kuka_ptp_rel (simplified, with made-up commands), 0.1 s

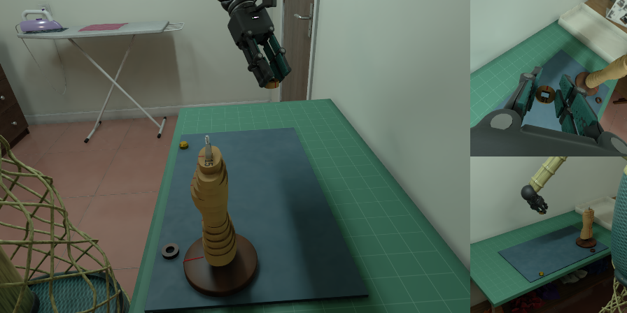R joints 118 -9 36 90 99 75 -33, 782 17 286, 31 -63 -71, -90 -44 0, 33. Torso joints 818. Camera 653 -638 498, 5 84 -54, 99 -9 -5

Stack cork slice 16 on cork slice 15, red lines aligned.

PTP_REL {A1 -0.08, A2 1.22, A3 -0.05, A4 -1.06, A5 4.61, A6 3.22, A7 3.41}
GRIP(27.2)
